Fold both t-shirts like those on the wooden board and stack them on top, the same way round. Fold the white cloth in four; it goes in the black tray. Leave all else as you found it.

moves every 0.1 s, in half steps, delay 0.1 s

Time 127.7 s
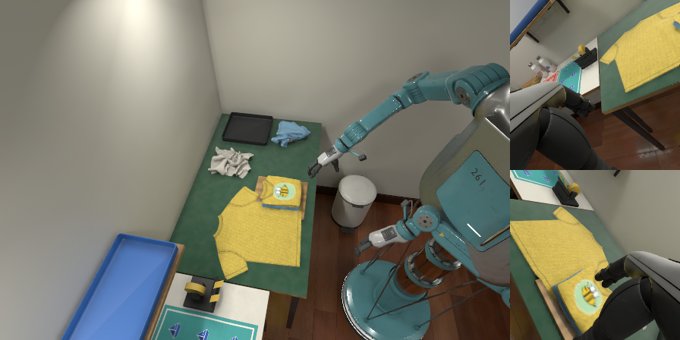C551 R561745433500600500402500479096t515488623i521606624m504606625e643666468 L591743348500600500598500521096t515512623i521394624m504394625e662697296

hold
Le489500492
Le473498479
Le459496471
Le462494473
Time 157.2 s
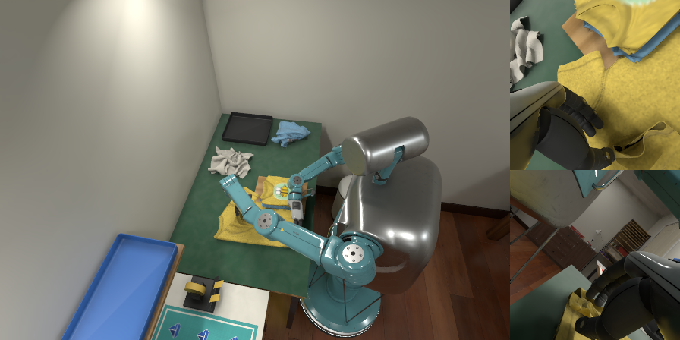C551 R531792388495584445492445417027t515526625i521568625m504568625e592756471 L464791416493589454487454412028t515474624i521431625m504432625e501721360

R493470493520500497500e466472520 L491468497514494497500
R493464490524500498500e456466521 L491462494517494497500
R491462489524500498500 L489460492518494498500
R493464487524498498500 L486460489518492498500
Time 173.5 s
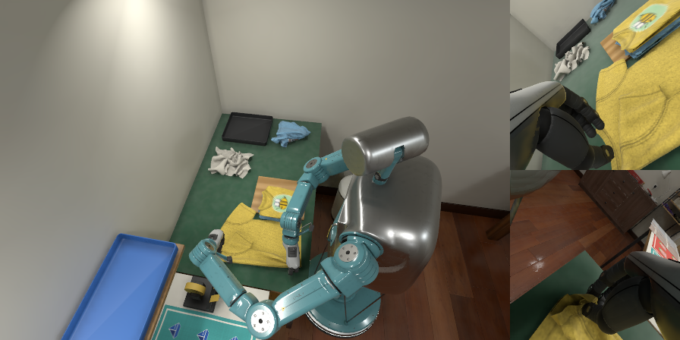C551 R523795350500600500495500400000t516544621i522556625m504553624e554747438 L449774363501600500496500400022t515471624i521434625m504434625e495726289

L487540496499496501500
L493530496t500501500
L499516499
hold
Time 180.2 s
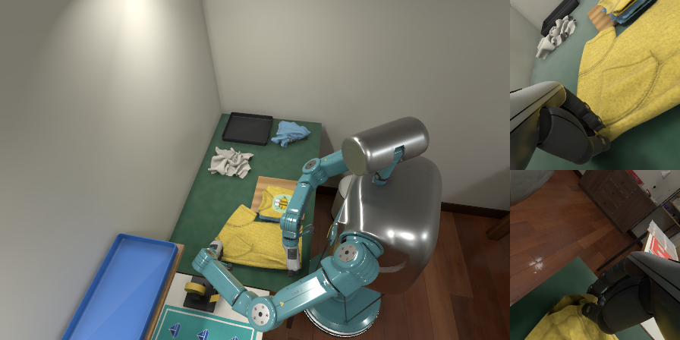C551 R523791347500600500495500400000t516544621i522556625m504553624e553746435 L446792359500600490499490400000t516461624i521445626m504446624e496732294

R497486472 L500482477482502502500i498525488
R497484466 L498482473482502502500
R497482460 L498484470482504499500
R498480459500502500500 L497482469482504499500
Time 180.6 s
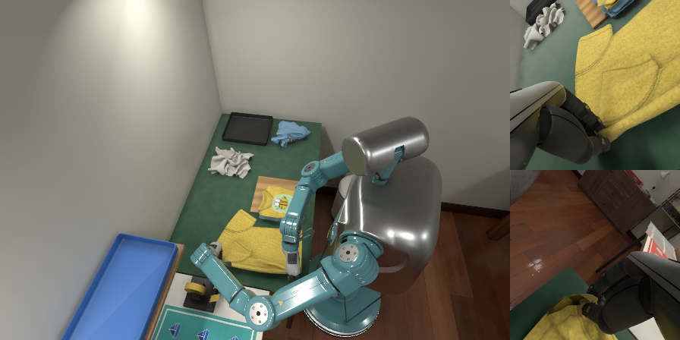C551 R522788340500600500495500400000t516544621i522556625m504553624e551744430 L446789354499597477498477403000t516461624i521446626m504447624e494728293

R498478462 L497480472480502500500i498525487m500510495
R497474469499502501500 L498474476484502502500
R497468475e483478483 L500470480
R498464482e476466490 L497466483t504466482
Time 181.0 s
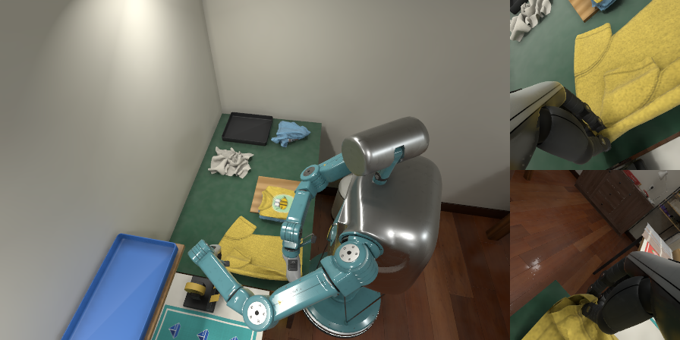C551 R522783333500600500494500400000t516544621i522556625m504553624e549742423 L446784348499594466496466406000t516461624i521446626m503448624e493724293

R498464484e477464494 L499462487
R500466489 L500464492
R501472493 L500472494m502508496
R501482496 L500482497
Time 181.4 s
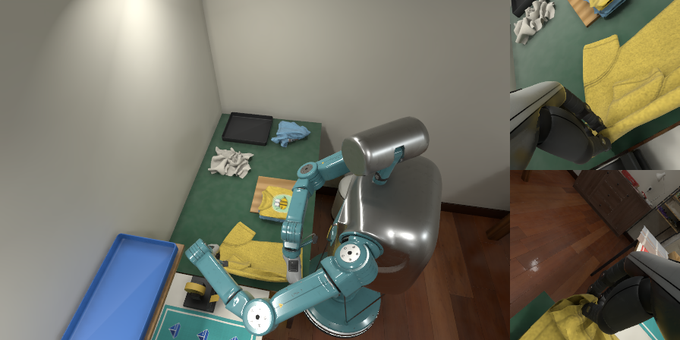C551 R522776330500600500494500400000t516545621i522556625m504553624e545735422 L445776345498594466496466406000t517461624i522446626m502448623e492721290

hold
R500498500
hold
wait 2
R501494510 L501492507
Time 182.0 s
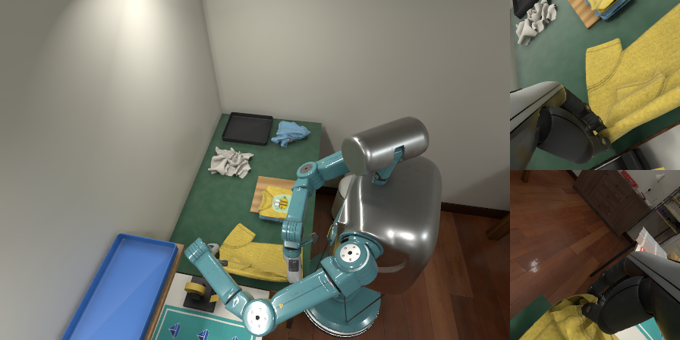C551 R522774330500600499494499400000t516545621i522556625m504553624e544734421 L445775345499594466496466406000t517461624i522446626m503448624e492721290

R503488520e492486526 L503484514
R504482530499502499500e486478540 L503474525
R507480538497502500500t503526486e490484547 L504472533
R509480542496502499500e499494550 L506472534
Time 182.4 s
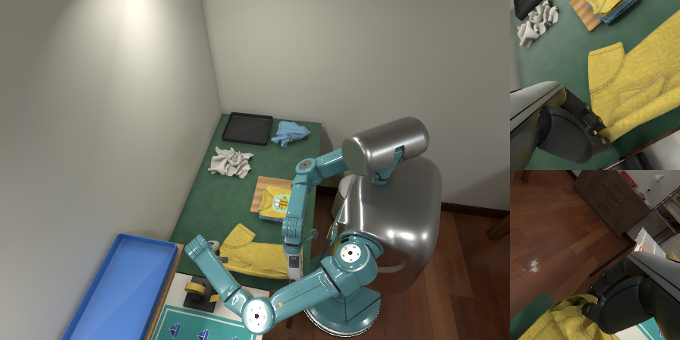C551 R522772333500600499493499400000t516545621i522556625m504553624e543732426 L446772348499594466496466406000t517461624i522446626m503448624e491720291

R509484542e499488550 L507476535
R509488542497500500500i497477489e496480552 L506480537
R507490544497500500500e502484552 L507484538500502500500
R507492547496502499500e510496552 L506484537500504500500
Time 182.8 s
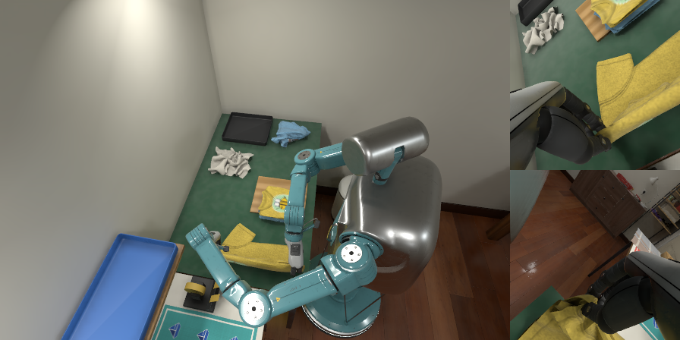C551 R524768342499600497493497400000t516545621i522556625m504553624e542729437 L447767355499594466496466406000t517461624i522446626m503448624e489719296

R507492547496502499500 L507486538
R509496545494502500500 L506490540500502500500
R509496545494502500500 L506494540500504500500
R507500544494502500500 L507500541499504501500
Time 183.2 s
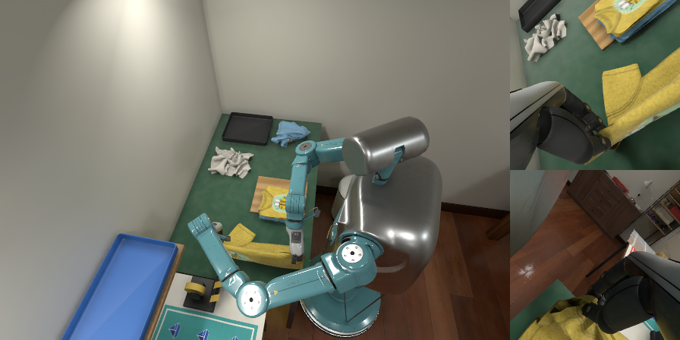C551 R525767352499600493491493401000t516545621i522556625m504553624e545729448 L448764363498594466494466406000t517461624i522446626m503448624e488718302

R506504542494500500500 L507504541496504501500
R507512541494500500500 L507512541
R506520540494502500500 L506522540494502500500
R504526538494502500500 L506528540494502500500t503465482
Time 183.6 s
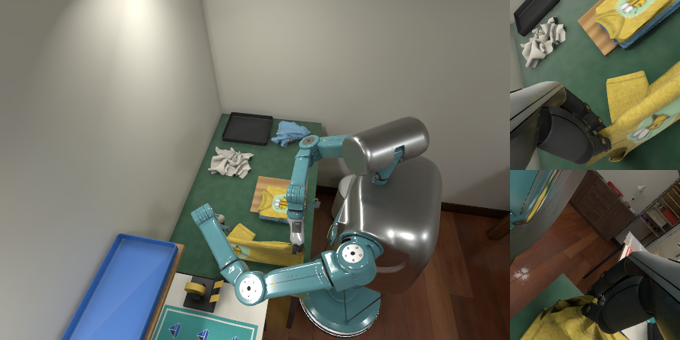C551 R527767360499599489490489401000t516545621i522556625m504553624e550731457 L450765372497593464492464407000t517461624i522446626m503448624e486718309

R506526537493502501500e538526535 L506530540494504503500
R506528537493502501500e541528532 L507530538494504503500
R506528534494502500500 L506530537494502500500i497525487m502509495
R504528533494500500500 L506530537494502500500
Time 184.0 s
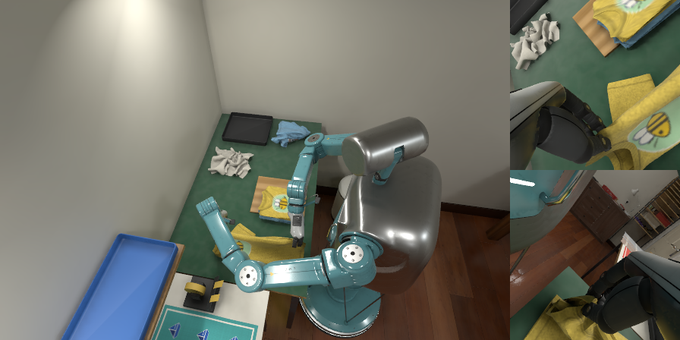C551 R528773368498599484489484402000t516545621i522556625m504553624e558736465 L451771380495591460490459409000t517461624i522446626m503448624e486720318

R504528533494500500500 L506532534496502501500
R504530533494502500500 L506532534496502501500
R504532530 L506534531496502501500
R504530527496502501500 L504532530496502501500
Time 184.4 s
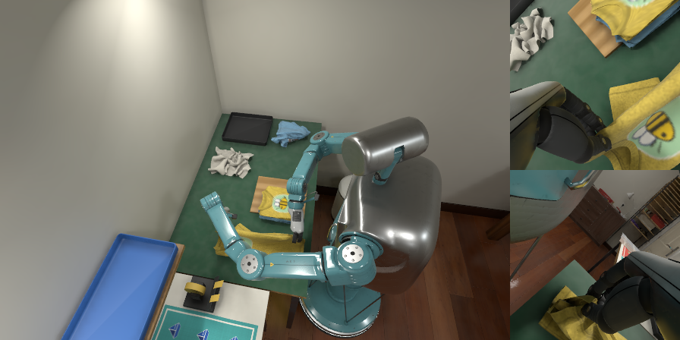C551 R529779375498598480488479403000t516545621i522556625m504553624e565739471 L452777387495590457489456411000t517461624i522446626m505448624e488722328

R504528524 L503530525496500501500
R503522520497500500500 L503524520
R501516513497500500500 L501518513497500500500
R500508506 L500510506
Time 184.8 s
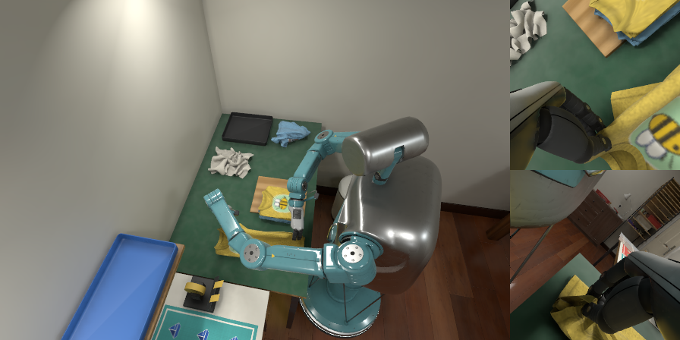C551 R530785380497597477488477403000t516545621i522556625m504553624e570741474 L453784392494589454489453412000t517461624i522446626m506448624e490723335

hold
hold
hold
hold
R501504504 L501504504
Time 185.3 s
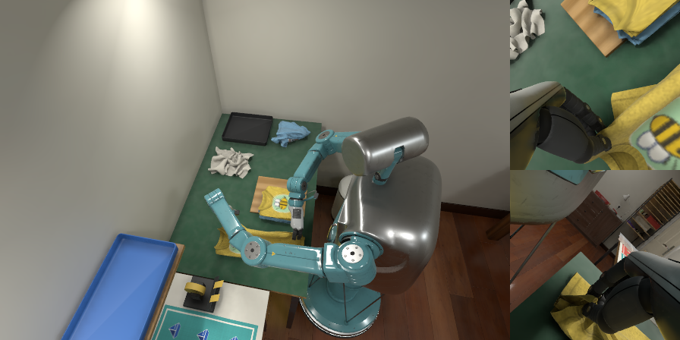C551 R530786380497597476487476404000t516545621i522556625m504553624e571741474 L453785393494588453489453413000t517461624i522446626m506448624e490723337

R501510510 L501510510499500501500
R503516517497500500500 L502518516
R504520521 L502520518
R504522521497500500500 L502522518497500500500
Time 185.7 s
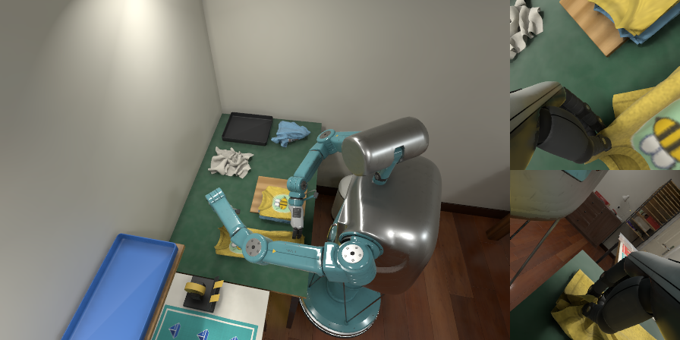C551 R530788383497597475488475404000t516545621i522556625m504553624e573742475 L453787395494588453489452413000t517461624i522446626m506448624e491724340

R504522521497500500500 L502522518
R503520520 L503520517
R503518520499500501500 L502518516499500501500
R503514514499500501500 L500514511
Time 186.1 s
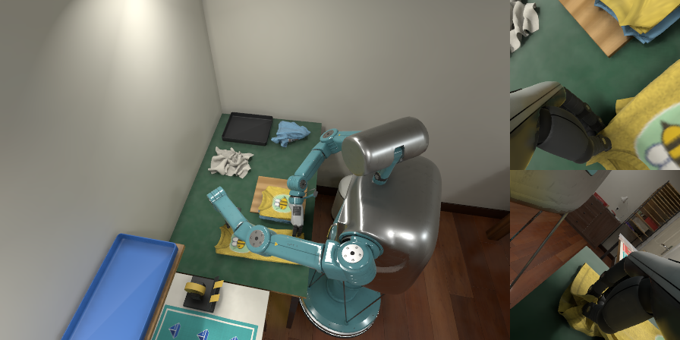C551 R531792387497596474488473404000t516545621i522556625m504553624e577743477 L453792399494587451489451414000t517461624i522446626m506448624e494724347

R503510511 L501510510499502501500
hold
hold
hold
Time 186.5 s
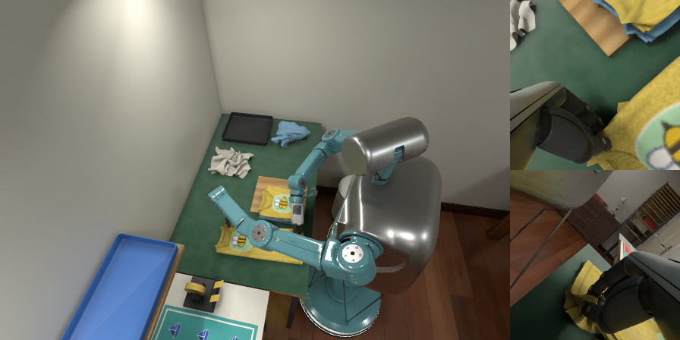C551 R531794389496596473488473405000t516545621i522556625m504553624e579743478 L454794400493587451488450414000t517461624i522446626m506448624e496723352

hold
R500502503 L501504504500498500500
R500504506 L501506510499496499500
R501504507497502500500 L501506513
R501502507 L501504513500498500500
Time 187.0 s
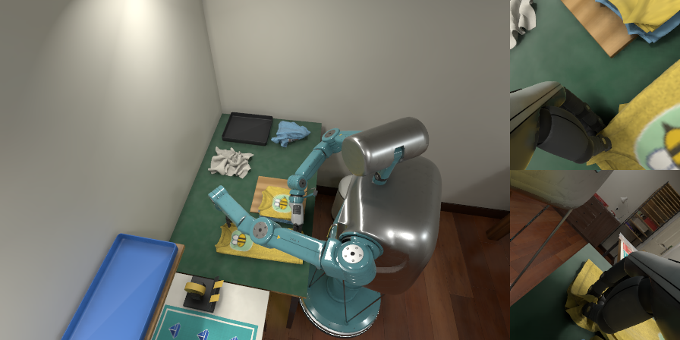C551 R531794390497596473488473405000t516545621i522556625m504553624e580743478 L454794401494587450489450414000t517461624i522446626m506448624e497723354

R501502504 L501504507
hold
hold
hold
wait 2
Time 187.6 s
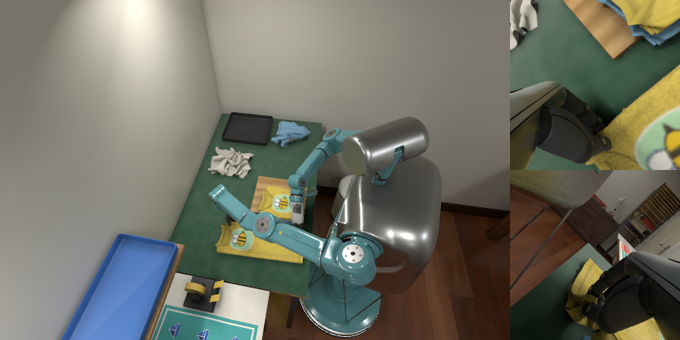C551 R531795390496596472487472405000t516545621i522556625m504553624e581743479 L454795403494587450490450414000t517461624i522446626m506448624e499722358

hold
Rt503523488i498479490m501493496 Lt502468484i497523489m499508496
R500498500t501511496i499488495m501498499 L500498500t500481492i498513494m499503498
R500496500t500491502i500503499m501508501 L500496503t498501499i499497499m499492501
R500494500t499490503i500503500m500506501 L500494503t498502500m500495501
R500492500t499483503i499509500m500511501 L501492507t498509501i500492500m500490502
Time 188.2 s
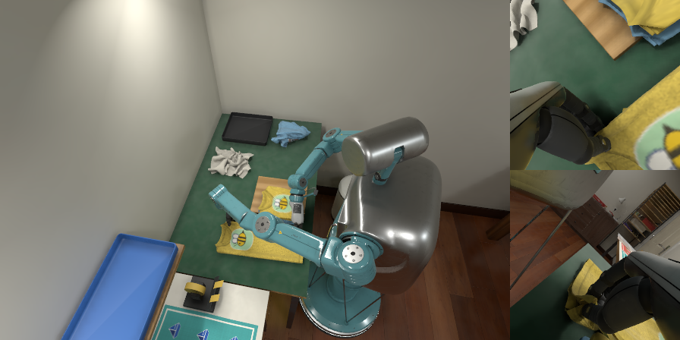C551 R531794390496596472487472405000t516542622i522557625m504557624e581743479 L454795403494587450490450414002t516462624i521444625m504444624e499721358

R500488500t499491502i499505501m500504501 L500490506t499507501i500494500m500496501
R500482500t500490500i500507500m500507500 L501486507t499509500i500492500m500493500
R500476500t500494500i500505500m500505500 L501480507t500509500i500491500m500492500
R500470500 L500476506t500507500m500493500
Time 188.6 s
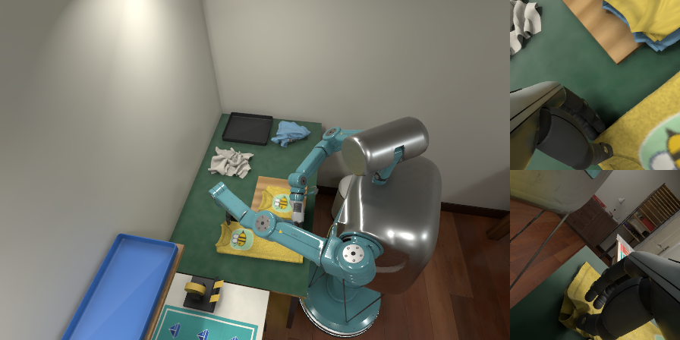C551 R531791390496596472487472405021t515528624i521565625m504565625e580742480 L454792404494587450490450414019t515470624i521436625m504436625e499720359

R500468500 L500476503i500496500
R500478500 L501484501
hold
hold
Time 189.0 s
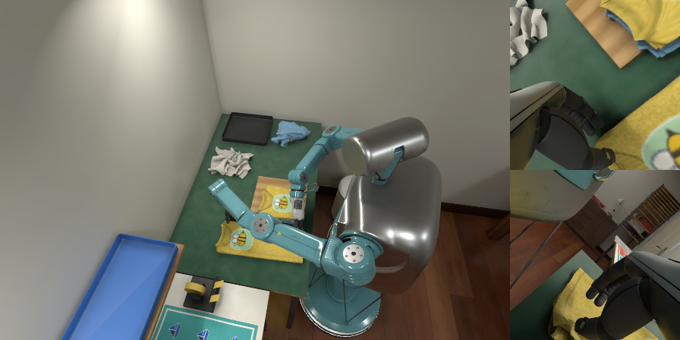C551 R531786390496596472487472405028t515525625i521568625m504568625e580740481 L454788405494587450490450414030t515476624i521431625m504431626e498720357

hold
R496486501504506499500t500499500i500502500m500502500 L500488497504496499500e483498472
R490470501508514497500t500498500i500503500m500503500 L501476493510492499500e469502438
R486458503514520497500t500496500i500505500m500504500 L506464483516490498500e458506411
R483454503517524494500t500498500i500502500m500502500 L508456477521488498500e463510401
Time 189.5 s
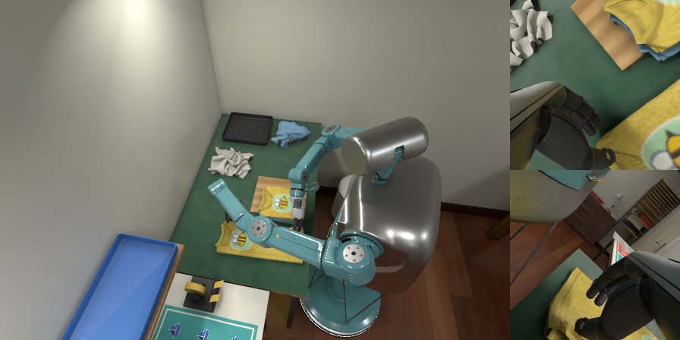C551 R530783391496597475482475405030t515524625i521569625m504570625e579738482 L454786405496588453492453412030t515476624i521431625m504431626e494720351

R482458504516528496500t500495500i500504500m500504500 L508456472523488497500
R479470507513532496500t500497500i500502500m500502500e482482499 L508460469521490498500t500501500i500499501m500499500
R477480509510534496500t501495500i500505500m500505500 L510462465518492498500
R477484509507534496500t501498500i500502500m500502500 L510464459518494498500t500502500i500498500m500498500
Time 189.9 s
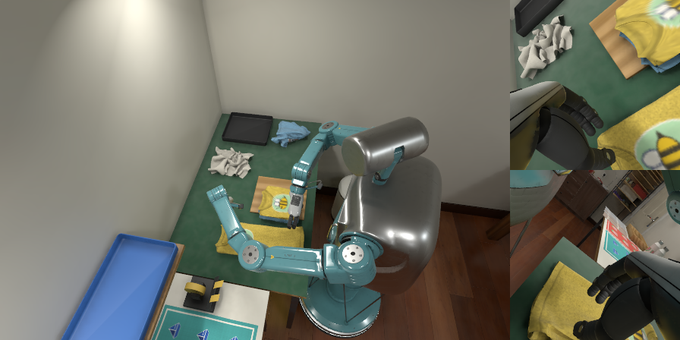C551 R527775392495599487463486408038t515520625i521574625m504574625e574734482 L456777400499594467499467406030t515476624i521430625m504430626e488722331

R477486509504534496500t500496500i500504500m500504500 L511466452517496500500
R476488510504534496500t500498500i500502500m500502500 L511468446517496500500m500498500
R475490511506534494500t500495500i500504500m500504500 L512468439517496500500t501502500i500499500
R475492511506534494500t500498500i500502500m500502500 L512472433516496498500i500498500m500498500
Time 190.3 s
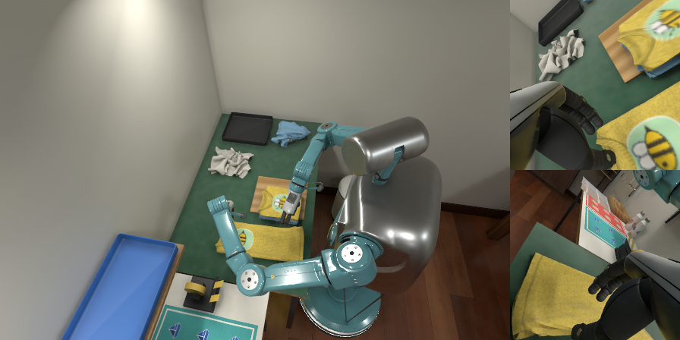C551 R522772395496600492441491420046t515517625i521578625m504578625e573734481 L459770390500598479503479402034t514478624i521429625m504428626e488723313

R475494511504532496500t500496500i500504500m500504500 L512474428516496498500
R473496513506532497500t500498500i500502500m500502500 L511476426517496500500t500502500i500498500
R475496511506530497500t500496500i500504500m500504500 L511480426516496498500m500499500
R476496510506528497500t500498500i500502500m500502500 L511484429513498499500
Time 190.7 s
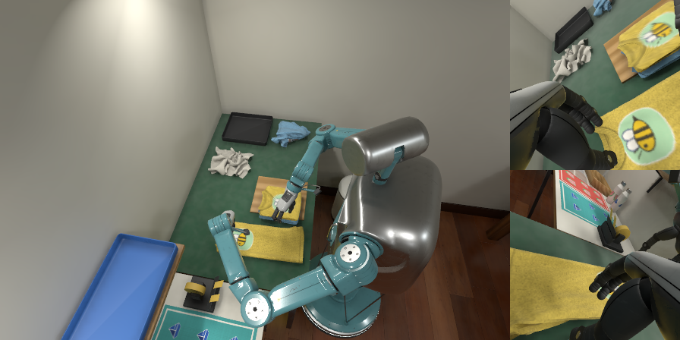C551 R516771397498600497423496436053t515513625i521581625m504581625e570736478 L461764376500600491506491401037t515479624i521427625m504427626e492723293

R480498509504522496500t500497500i500503500m500503500 L508490443510498499500
R486500506503516497500 L505494458507498499500
R493500504i500501500m500501500 L503498477
hold
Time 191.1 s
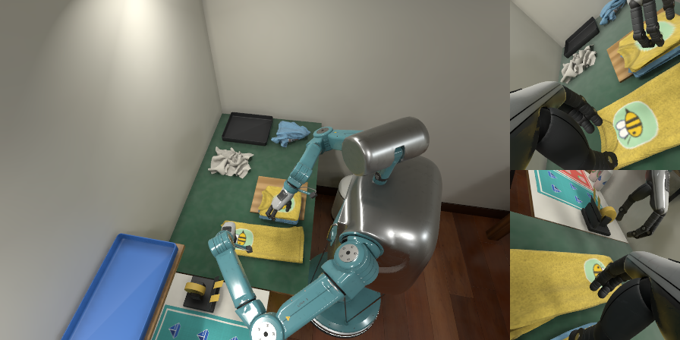C551 R512770399500600500414500450059t515510625i521584625m504584625e567736475 L463762364500600499508499400039t515480624i521426625m504426626e498720279

L500500500500500500500
L500500500
hold
R500500500500502500500t500498500i500501500m500501500
R500500500500506500500
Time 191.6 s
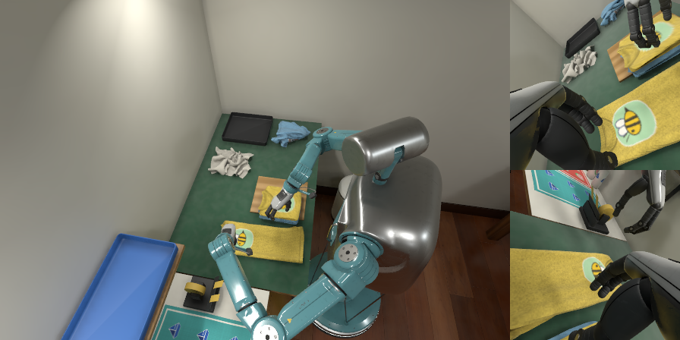C551 R512770399500600500413500450060t515510625i521584625m504584625e567736475 L463761363500600500508500400039t515480624i521426625m504426626e498720278

R499500499500510500500t500496500i500503500m500503500
R497502500500512500500t500497500
R497502500500514500500t500496500i500504500m500504500
R497504500500516500500i500503500m500503500
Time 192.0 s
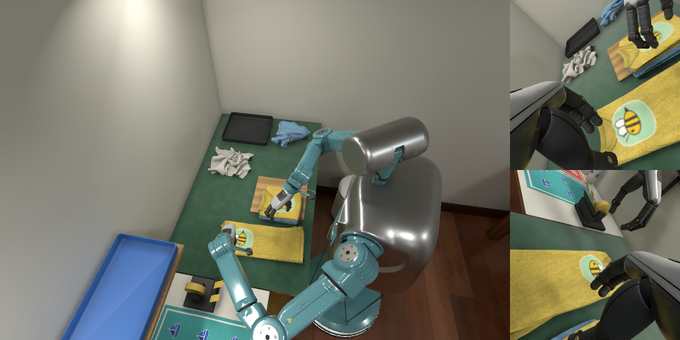C551 R512770399500600500410500456065t515506625i521587625m504587625e567737474 L463761363500600500508500400039t515480624i521426625m504426626e498720278

R499504499500514500500t500496500i500505500m500505500
R499506499500514500500
R499506499501514501500t500495500i500504500m500505500
R499508499501516501500m500503500
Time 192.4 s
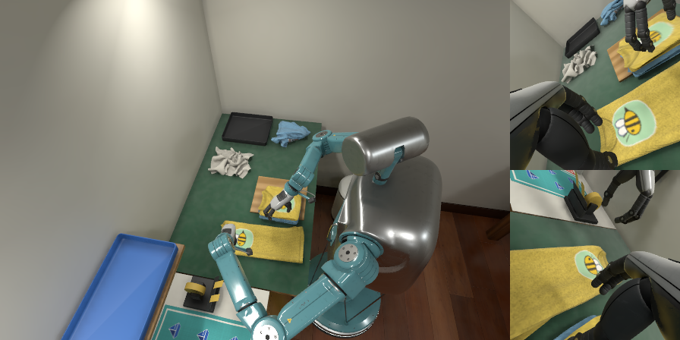C551 R511771399500600500406500466074t515503625i521592625m504592625e566739472 L463761363500600500508500400039t515480624i521426625m504426626e498720278

R499508499500516500500t500495500i500504500m500504500
R497508497500514500500
R496508499500514500500t500496500i500505500m500504500e494504492
R497510500500514500500i500503500
